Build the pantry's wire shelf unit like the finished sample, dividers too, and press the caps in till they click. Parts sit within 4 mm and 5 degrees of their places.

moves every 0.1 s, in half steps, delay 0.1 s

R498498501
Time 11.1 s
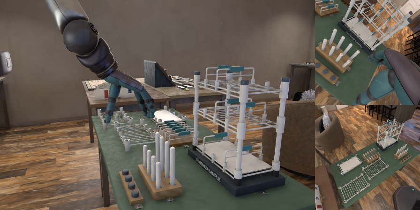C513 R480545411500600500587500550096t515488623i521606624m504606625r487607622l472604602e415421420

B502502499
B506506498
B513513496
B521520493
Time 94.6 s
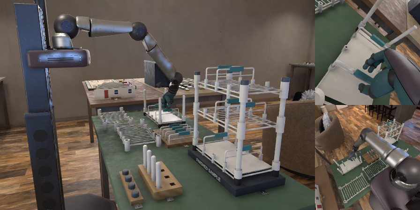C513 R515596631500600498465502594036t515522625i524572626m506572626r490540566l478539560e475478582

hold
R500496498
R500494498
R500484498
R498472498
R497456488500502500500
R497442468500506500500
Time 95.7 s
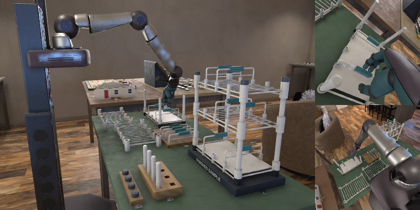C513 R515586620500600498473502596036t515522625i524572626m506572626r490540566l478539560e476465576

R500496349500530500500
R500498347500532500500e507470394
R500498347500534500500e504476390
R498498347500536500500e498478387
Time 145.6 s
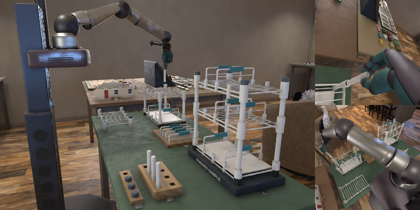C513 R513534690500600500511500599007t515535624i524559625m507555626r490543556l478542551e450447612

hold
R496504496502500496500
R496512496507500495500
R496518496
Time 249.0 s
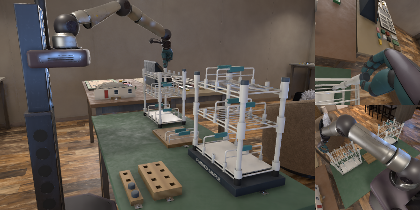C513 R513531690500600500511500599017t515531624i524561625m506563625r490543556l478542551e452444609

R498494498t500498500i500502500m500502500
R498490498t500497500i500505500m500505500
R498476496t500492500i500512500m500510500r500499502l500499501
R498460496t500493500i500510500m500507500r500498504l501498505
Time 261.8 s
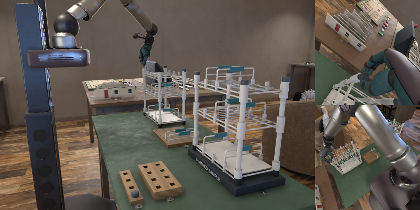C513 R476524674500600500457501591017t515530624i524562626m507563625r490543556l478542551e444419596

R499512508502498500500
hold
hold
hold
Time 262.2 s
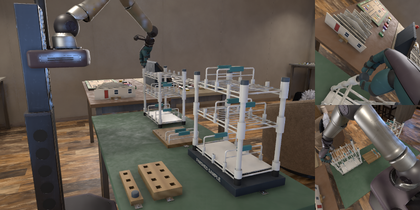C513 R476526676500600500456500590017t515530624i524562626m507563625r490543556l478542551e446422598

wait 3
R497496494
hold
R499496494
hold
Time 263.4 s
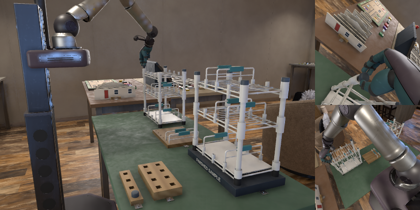C513 R476527676500600500456500590017t515530624i524562626m507563625r490543556l478542551e446422598

R498514496
R498514498
R498512498
R498510498
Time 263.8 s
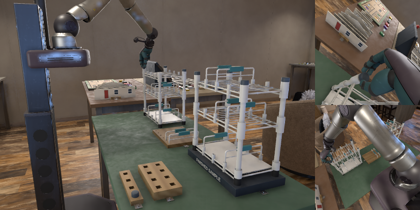C513 R476530675500600500456500590017t515530624i524562626m507563625r490543556l478542551e447423598

hold
hold
hold
R498498496t501508498i499495498m500496499
R498496496t500503499i500498499m500499499
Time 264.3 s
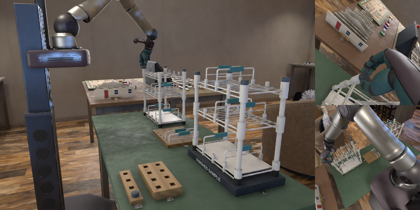C513 R476531676500600500456500590017t515530624i524562626m507563625r490543556l478542551e447424598

R498494496t500499500i500501500m500501500
R498490498t500497500i500503500m500503500
R498478498t500495500i500505500m500505500
R499464494t500491500i500511500m500509500r500498504l500498504
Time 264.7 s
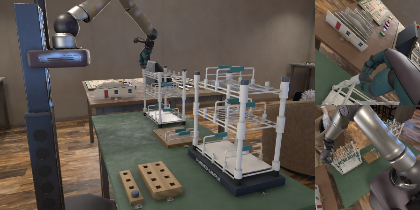C513 R476530675500600500456500590022t515528624i524564625m507565625r490543556l478542551e447424598

R499454474500504500500t500494500i500508500m500506500r500499503l500499503
R500454446500510500500r500498506l501498506
R502476410500516500500r500499504l501499504e492448443
R505504380500522500500r500500504l500500503e502452430
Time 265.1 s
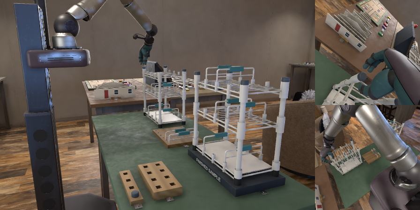C513 R476524671500600500459500591037t515521624i524573625m507572625r490541561l478539556e445419596

R505528362500524500500r500500502l500500502e512462423
R505540356500526500500r500500502e515468421
R504542354500528500500r500500502e517476419
R504544352498530500500r500500502l501500501e519482420
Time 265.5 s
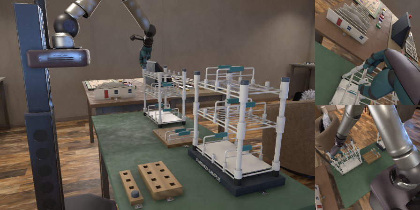C513 R477528651500600501471500596037t515521624i524573625m507572625r490541564l478539559e446412584

R504544352498532500500r500499501
R504544352498532500500r500499501
R504544354500534500500
R504546354500534500500
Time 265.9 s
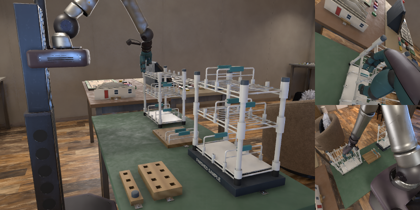C513 R478535628501600500488500599037t515521624i524573625m507572625r490540566l479539559e448409571

R504546354500536500500e525510398
R502546351500536502500e523514394
R502544353500536502500e520518389
R502544353500536500500
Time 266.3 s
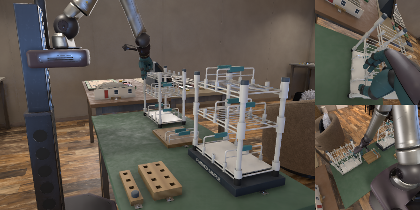C513 R479542605500600500508500600037t515521624i524573625m507572625r490540566l479539559e452410555

R502544353500538500500
R502546353500538500500
R502546353500540500500
R501546355498540500500
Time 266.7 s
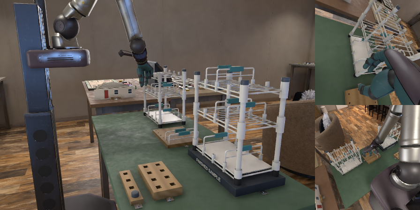C513 R480549582500600501528499596037t515521624i524573625m507572625r490540566l479539559e454414537

R501544355498540500500e492532405
R501544355498540500500
R501544355500540500500
R499546355500540500500
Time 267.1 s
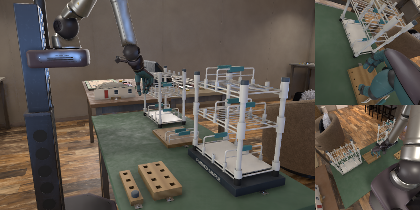C513 R481556559500600500548500588037t515521624i524573625m507572625r490540566l479539559e454419522

R499546355500540500500
R499546355498540500500
R499544355498540500500e480542427
R499544355498540500500
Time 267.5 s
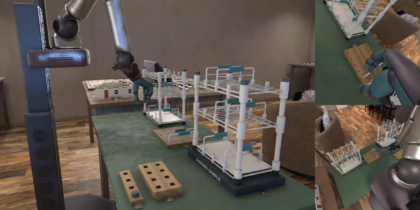C513 R481564536500600500566500575037t515521624i524573625m507572625r490540566l479539559e452425510

R497544355500540500500
R497544355500540500500
R499544355500538498500
R499544355498538498500e478550443
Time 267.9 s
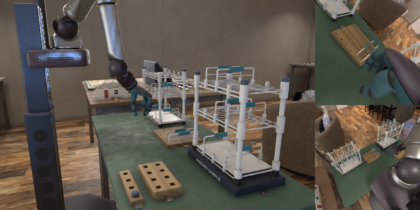C513 R481571513500600501581500558037t515521624i524573625m507572625r490540566l479539559e449432499

R499544355498538500500e476552445
R497544357498538500500
R497544357500536500500
R497544357500536500500
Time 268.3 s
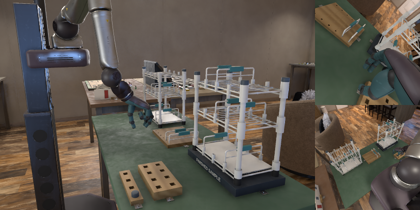C513 R482578490500600500591500540037t515521624i524573625m507572625r490540566l479539559e445440491

R497544357498534500500
R497544357498534500500
R499544357498534498500e484574464
R497544357498532500500e482576466
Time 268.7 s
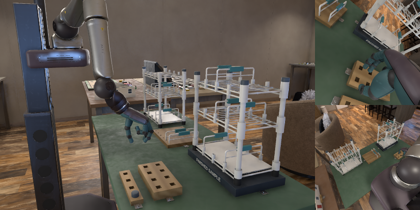C513 R481586467500600501597500523037t515521624i524573625m507572625r490540566l479539559e443450485

R499544357498532500500
R497544357498530500500
R499546359498528498500
R499548363498526498500
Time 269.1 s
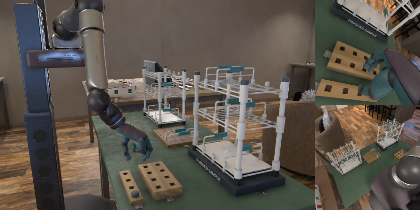C513 R481593444500600500600500505037t515521624i524573625m507572625r490540566l479539559e441463480

R499556381498524500500
R500562407498520500500
R500562444498514500500
R501556472
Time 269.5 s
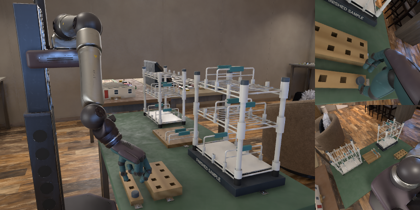C513 R481602425500600501600500493037t515521624i524573625m507572625r490540566l479539559e439480478

R501538492
hold
hold
hold
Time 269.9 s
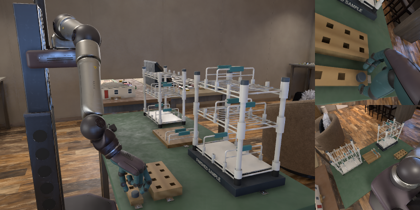C513 R481608423500600500600500491037t515521624i524573625m507572625r490540566l479539559e437491478

hold
hold
hold
R500498504
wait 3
R500506504t500504500i499496500m499497500
R499512506t500505500i499494500m499495500
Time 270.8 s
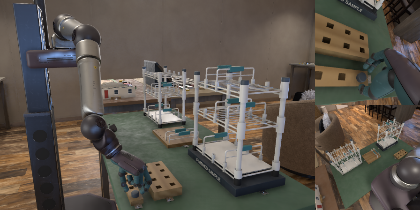C513 R482608423500600500600500491037t515521624i524573625m507572625r490540566l479539559e437491478

R499516506t500505500
R498514504t500504500i500495500m500495500
R498510502t500504500i500495500m500495500
Rt500504500i500495500m500495500
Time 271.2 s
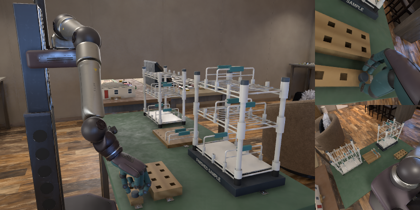C513 R482610424500600500600500491025t515526624i523566626m506567625r490540566l479539559e437493479

Rt500504500i500494500m500495500
Rt500501500i500499500m501500500
Rt500505499i500498499m500498499r500500499
R498498502t501509497i499496498m500496498r500500497l500500498
R498484502t501511497i499494498m500495498
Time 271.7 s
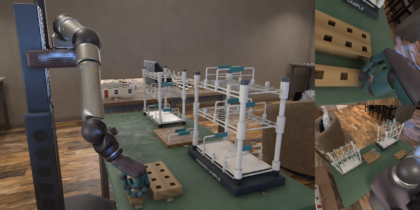C513 R482611424500600500600500491019t515529625i524563626m506563625r490540566l479539559e436494479

R499466506500498500500r500500497l501500497e503462492
R501444524500494500500t501510497i499493498m500494498r500500497
R505428549500488500500r500500497l501501498
R509424583500482500500r500500497l500500498
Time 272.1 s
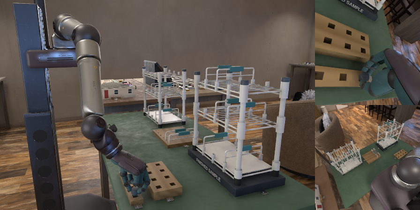C513 R482608425500600500600500491017t515530624i524562625m507563625r490540562l479539556e437489478

R514426612500476500500
R514430632502472500500t501511497r500501497l500500498e522380518
R515432640502470500500e522390524
R515434642502468500500e521398530
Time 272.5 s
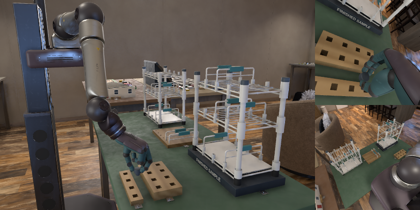C513 R484596439500600499600500502017t515530624i524562625m507562625r490540559l479540554e441470479

R515434642502466500500r499501498l500501498e522406537
R515436642502466500500e522412541
R515436642502464500500e521416545
R515436642500464500500r500502499l500501499e521420549
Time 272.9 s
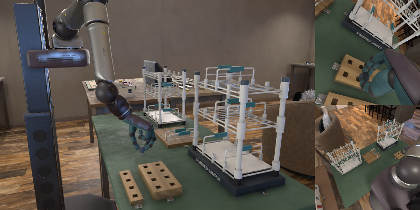C513 R486586461500600500598500520017t515530624i524562625m507562625r490541557l478541552e444454484

R515436642500462500500e521422552
R513436642500462500500e520426556
R515434642502460500500e520430560
R513434640502460500500e519432564
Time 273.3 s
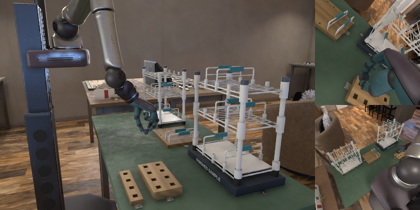C513 R489576484500600499592500539017t515530624i524562625m507562625r490543556l478542551e447441492

R515434640502460500500e519434568
R513436640500460500500e516436572
R513436640500460500500e514438576
R513436642500458500500e512442580
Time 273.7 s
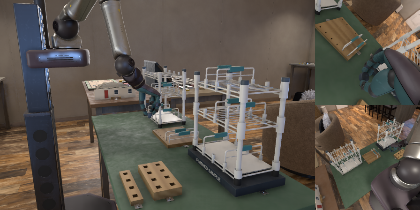C513 R491566506500600500581500558017t515530624i524562625m507562625r490543556l478542551e450430503

R513436642502458500500e509444581
R513436640502460500500e507446585
R515436640500460500500e505448587
R513434640500460500500e501450589
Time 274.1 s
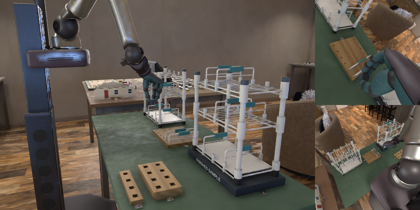C513 R494556528500600500566500575017t515530624i524562625m507562625r490543556l478542551e452421515

R513434640500460500500e497454588
R513436640500462500500e493458588
R513436640500464500500e491462587
R515436640500464500500e489466585
